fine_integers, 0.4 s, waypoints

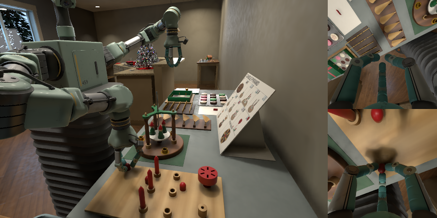R 354 -217 26, 1 0 -100, -87 -50 -1, 17, tips 0 -19 145, 13 8 144, -14 8 144. L 423 296 322, 0 0 -100, -1 -100 0, 14, tips 0 15 147, 13 -8 147, -13 -8 147. Base. Camera 614 -660 401, -24 91 -33, 97 24 -4
35405,-21706,2624,-27133,15689,-72,1746,0,-1854,14456,1342,795,14389,-1383,813,14372,42295,29585,32200,31376,-88,-10,1430,0,1496,14697,1322,-759,14652,-1323,-758,14652,0,0,0

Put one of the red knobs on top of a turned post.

35407,-21698,2644,-27131,15687,-75,2883,0,-2273,14772,1868,1100,14697,-2003,1117,14712,42298,29589,32197,31384,-89,-7,1435,0,1478,14690,1290,-774,14644,-1290,-774,14644,-6,1,-2
